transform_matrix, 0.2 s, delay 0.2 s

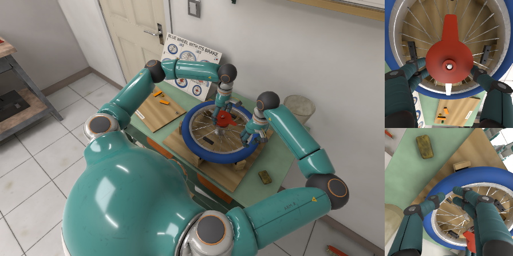R 490 -124 156, -1 0 -100, -77 64 1, 13, tips 0 -16 146, 12 15 147, -12 14 147. L 520 59 165, 0 -1 -100, -100 -6 0, 78, tips 0 49 145, 12 -48 147, -12 -44 147. Base. Camera -11 -248 820, 46 42 -78, 68 -74 0
right matrix: -0.635 -0.772 -0.010 0.490 -0.772 0.635 0.002 -0.124 0.005 0.009 -1.000 0.156; gripper: 0.013; thumb: 0.000 -0.016 0.146; index: 0.012 0.015 0.147; middle: -0.012 0.014 0.147
left matrix: 0.060 -0.998 0.005 0.520 -0.998 -0.060 -0.010 0.059 0.011 -0.004 -1.000 0.165; gripper: 0.078; thumb: 0.000 0.049 0.145; index: 0.012 -0.048 0.147; middle: -0.012 -0.044 0.147
base: 0.000 0.000 0.000

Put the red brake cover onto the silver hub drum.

right middle: -0.012 0.015 0.147
left matrix: 0.060 -0.998 0.005 0.520 -0.998 -0.060 -0.011 0.059 0.011 -0.004 -1.000 0.156; gripper: 0.063; thumb: 0.000 0.027 0.143; index: 0.012 -0.030 0.146; middle: -0.012 -0.029 0.145
